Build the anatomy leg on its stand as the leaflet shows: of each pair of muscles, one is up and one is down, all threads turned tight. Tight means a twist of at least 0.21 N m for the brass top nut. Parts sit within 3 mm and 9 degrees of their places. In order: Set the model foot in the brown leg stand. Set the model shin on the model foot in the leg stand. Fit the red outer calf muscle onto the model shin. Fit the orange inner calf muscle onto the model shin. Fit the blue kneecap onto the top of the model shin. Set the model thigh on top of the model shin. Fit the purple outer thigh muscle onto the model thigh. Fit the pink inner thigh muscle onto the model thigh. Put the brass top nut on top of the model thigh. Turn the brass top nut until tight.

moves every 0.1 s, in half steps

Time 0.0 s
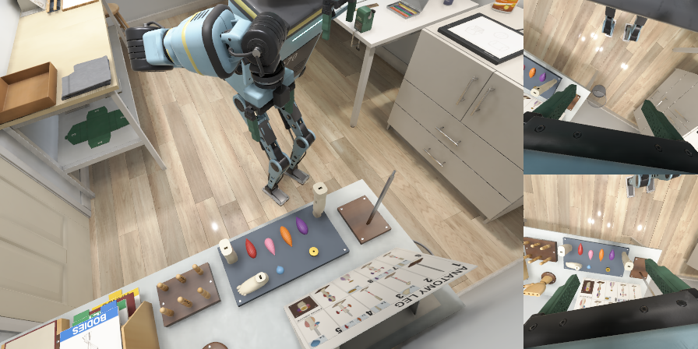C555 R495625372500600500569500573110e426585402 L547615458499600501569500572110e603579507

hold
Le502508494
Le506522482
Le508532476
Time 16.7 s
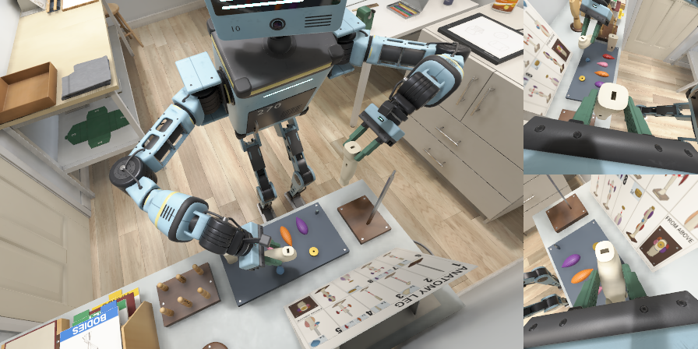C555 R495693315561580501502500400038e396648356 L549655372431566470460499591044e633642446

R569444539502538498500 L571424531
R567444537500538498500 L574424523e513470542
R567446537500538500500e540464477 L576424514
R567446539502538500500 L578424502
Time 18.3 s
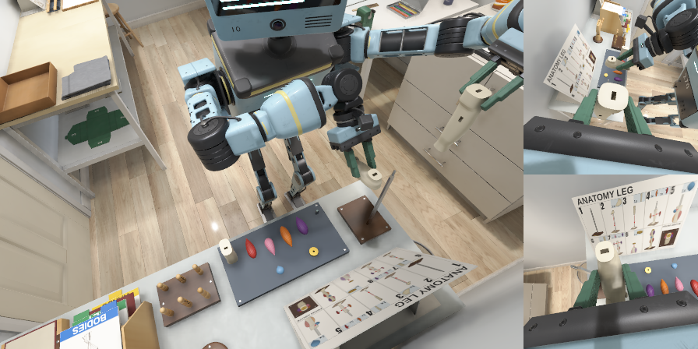C555 R552646349526579445410499456038e465613352 L600608363430565470460499592044e627620438

R512488508498508500500
hold
R498500498
R504500502
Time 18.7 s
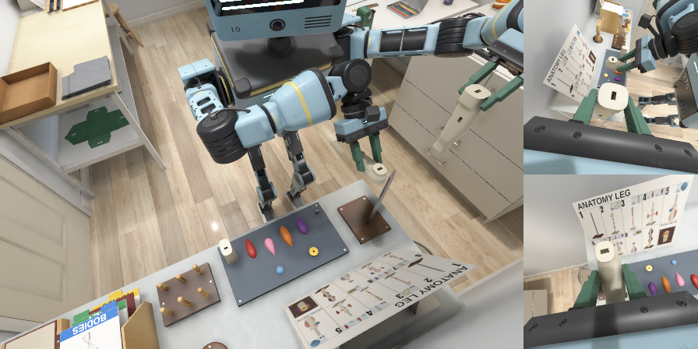C555 R553644350524579444409499459038e468612354 L599608362431566470460499592044e627620438

R526500513
R548500521500502498500
R554502525
R548504521
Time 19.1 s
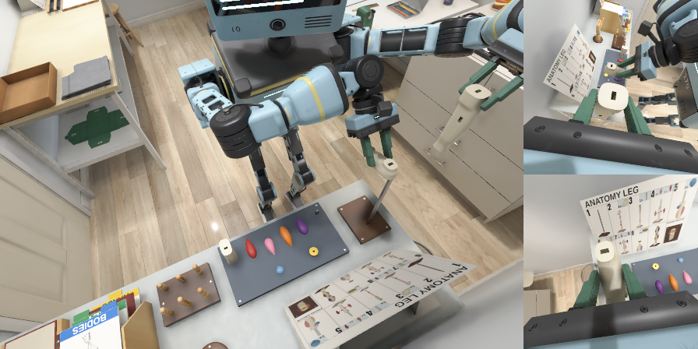C555 R562645354524579444408500460038e476612358 L600608363431566470460499592044e627620438

R534506515
R520508508
R510512504
R504514502
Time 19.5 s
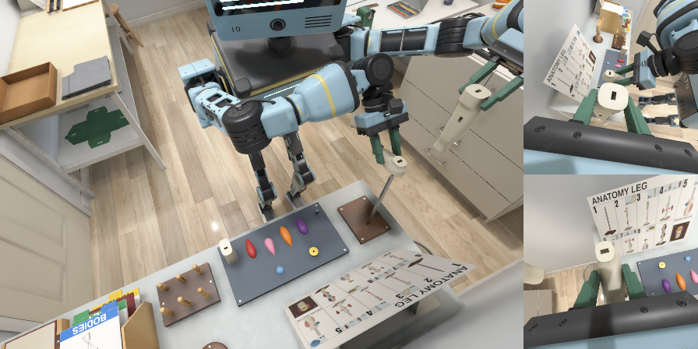C555 R567646356524579443408500460038e481613360 L600608363431566470460499592044e627620438

R502516502
R500518502
R500512502500502500500
R500506498500502500500
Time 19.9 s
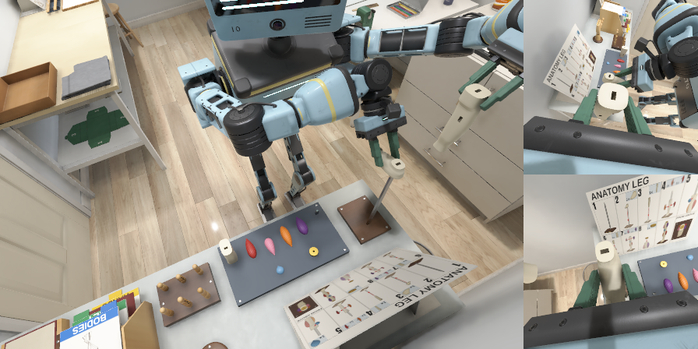C555 R567650356524579443408500461038e482614360 L600608363431566470460499592044e627620438

hold
hold
R500512498
R500526500e500504498
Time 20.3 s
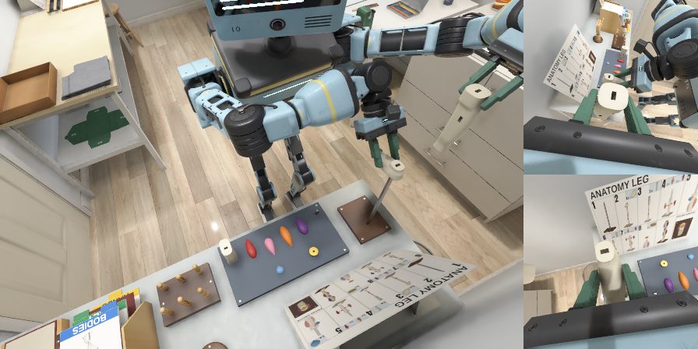C555 R567652356524579443408500461038e482615359 L600608363431566470460499592044e627620438

R500542500
R500556500
R498576498
R500588498
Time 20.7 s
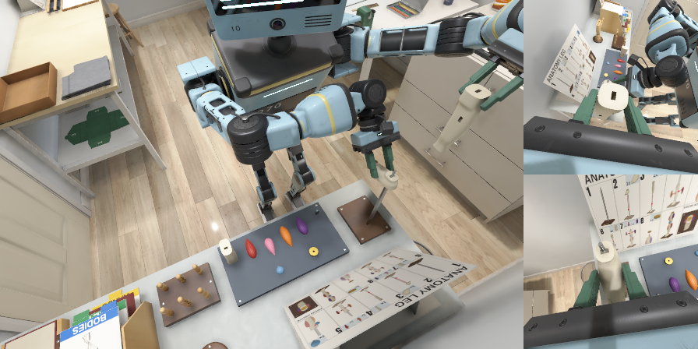C555 R567665357524579443408500460038e482620358 L600608363431566470460499592044e627620438

R500594498
R500596498
R500596498
R500596498502500502500
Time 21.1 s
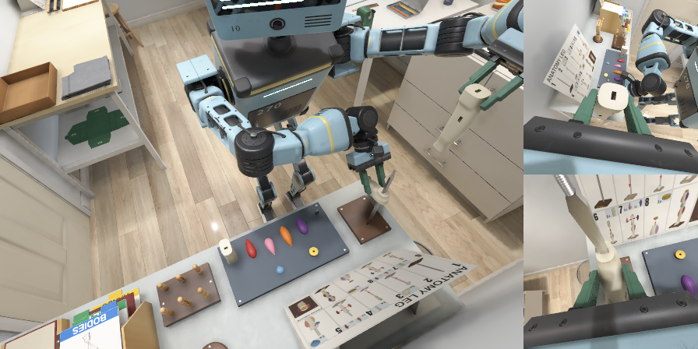C555 R567686357524579443408500460038e483631356 L600608363431566470460499592044e627620438

R500594498
R500594500500500500500
R500594500e506546504
R500594498e506546506
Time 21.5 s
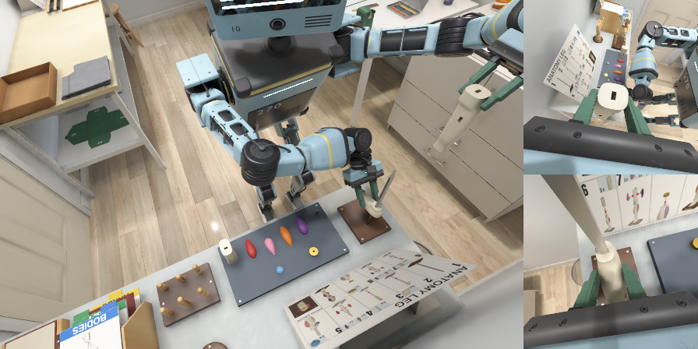C555 R567704357524579444408500461038e485642357 L600608363431566470460499592044e627620438

R500594500e508552510
R500590500e508552512
R500574498e506542510
R498552500
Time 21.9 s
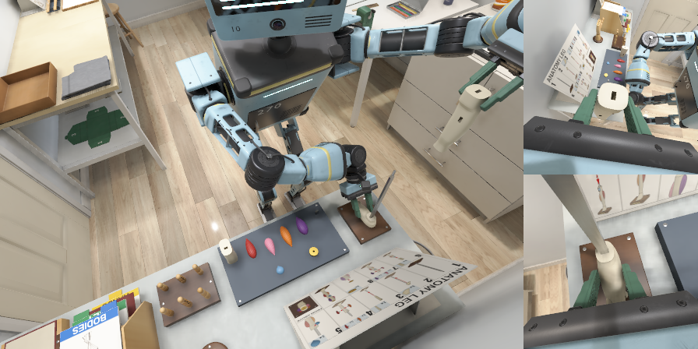C555 R567724357524579444408500460038e487653359 L600608362431566470460499592044e627620438

R500530500
R500516500
R500506500
hold
hold
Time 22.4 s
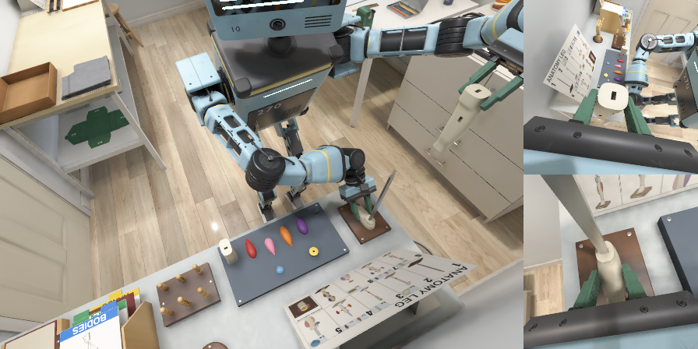C555 R567727357524579444408500460038e487656360 L600608363431566470460499592044e627620438

R500502500500500500518
hold
R500502500
hold
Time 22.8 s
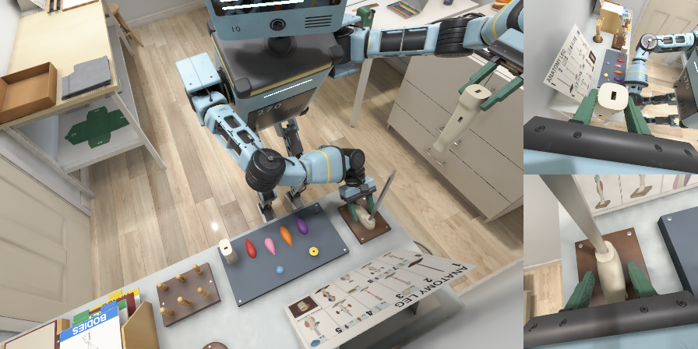C555 R567728357524579444408500460056e487656360 L600608362431566470460499592044e627620438

R496486510 L478498492
R489462526 L439498473
R477442534502500502494 L407498458500502502500e481494472
R463436529506500504500 L397500456
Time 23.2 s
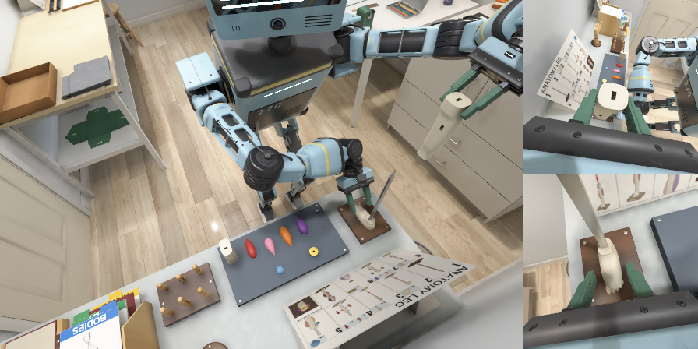C555 R563719362524580445408500460050e486652359 L585608356430565471461499592044e624619434

R450434519512502506500 L413500462
R434436511520502510500 L439502473
R420444494524502514500 L458500481
R408464482526502515500e417470460 L466502485
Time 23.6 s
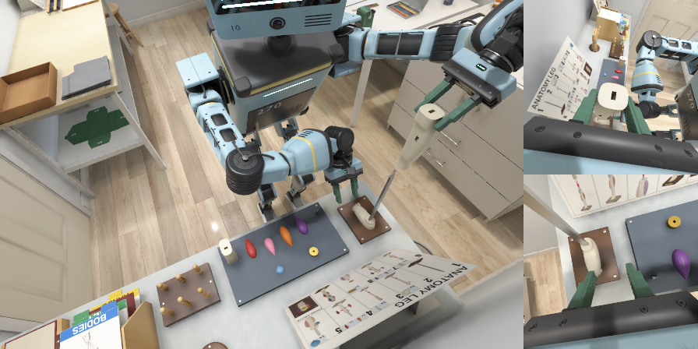C555 R548706363516589457408498461050e475643351 L573608351430565471461499592044e620618428

R401486472526502515500e405480462 L472504487
R401504464524500514500 L482506492
R401514460524500514500 L490508498
R403518460524502514500 L496510500
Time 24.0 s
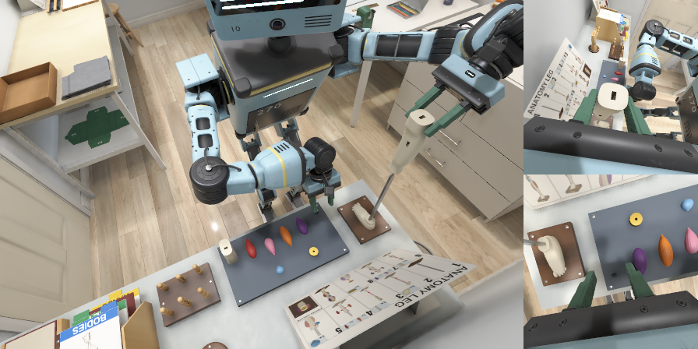C555 R527707355507596473408495461050e454642345 L569610349430565471461499592044e619619426

R403518462524502512500 L500512500
R405518462524502512500e410502496 L500516500
R405518460522502512500e416496500 L500514500
R403516458522502514500
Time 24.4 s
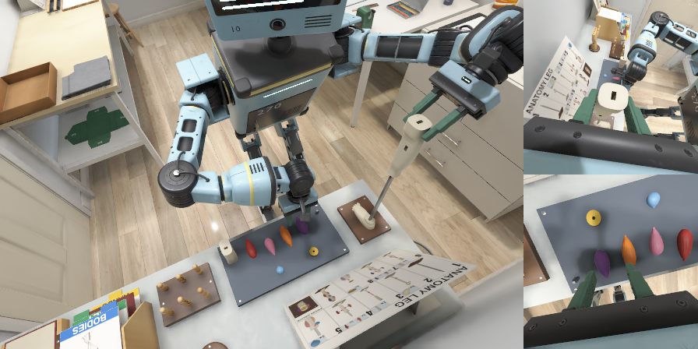C555 R509710348499599488408494461050e434642343 L569613349430565471461499592044e620621427

R403516460522500514500 L500502502502500502500
R407514460522500512500 L500498502
R405516462522502512500
R405516462522502512500
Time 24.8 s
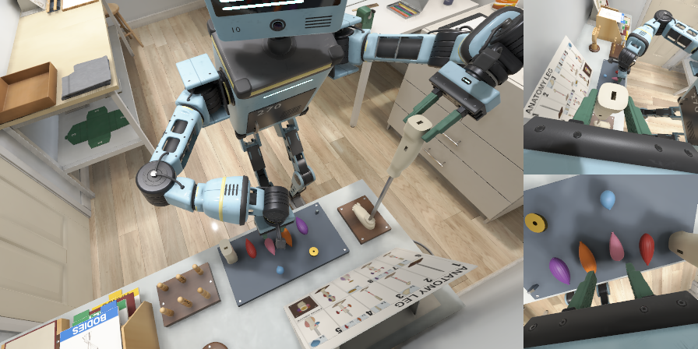C555 R488714339489599504409491460050e419644346 L569613349430565471461499592044e620621427

R405516460522500512500
R405516460522500512500e462500513
R425512470518502510500
R464504485
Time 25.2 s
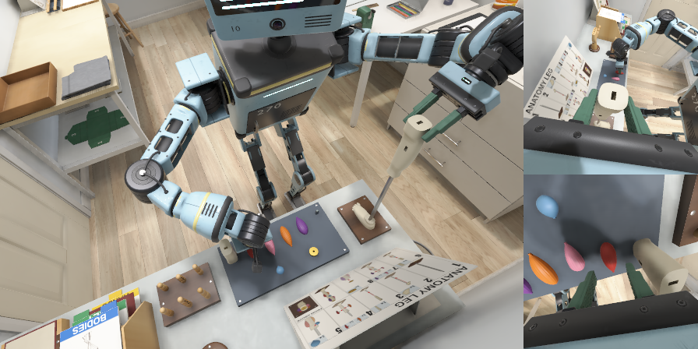C555 R468717330481596521409490460050e410644349 L569613349430565471461499592044e620621427

hold
hold
hold
hold
